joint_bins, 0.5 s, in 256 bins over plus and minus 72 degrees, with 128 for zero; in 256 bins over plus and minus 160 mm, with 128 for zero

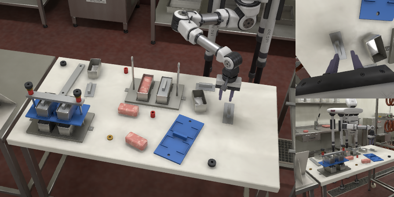R joints 64 99 -89 117 -82 88 52, 674 -41 906, 0 -1 -100, 0 -100 1, 36. Torso joints 606. Base. Camera 2009 -109 2140, -70 -16 -69, -22 98 -1

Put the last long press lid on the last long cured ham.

123 122 121 131 120 125 136 85 130 128 128 128
